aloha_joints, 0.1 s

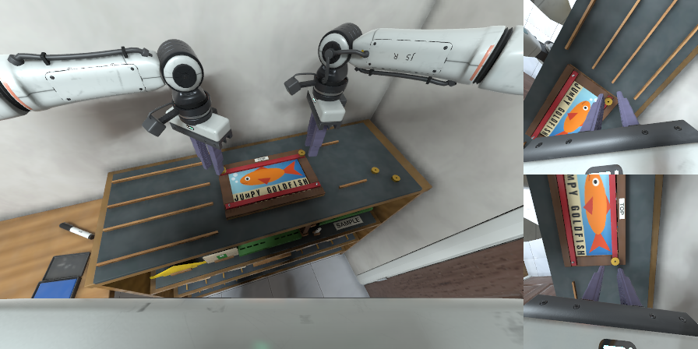R joints 97 25 -106 77 -80 80 135, 537 -144 73, -2 0 -100, 100 8 -2, 31. L joints 92 33 -96 98 91 -85 -144, 466 129 74, 0 0 -100, 48 88 0, 30. Torso joints 320. Base. Head 0 54. Camera 143 0 487, 58 0 -81, 0 -100 0
[1.604, 0.571, -1.674, 1.706, 1.589, -1.479, -2.512, 0.23, 1.701, 0.443, -1.846, 1.346, -1.390, 1.398, 2.362, 0.24, 0.320, 0.000, 0.000, 0.000, -0.001, 0.948]

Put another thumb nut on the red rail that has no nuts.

[1.630, 0.626, -1.697, 1.767, 1.601, -1.468, -2.210, 0.23, 1.697, 0.499, -1.830, 1.374, -1.396, 1.426, 1.953, 0.24, 0.319, 0.000, 0.000, 0.000, -0.003, 0.946]
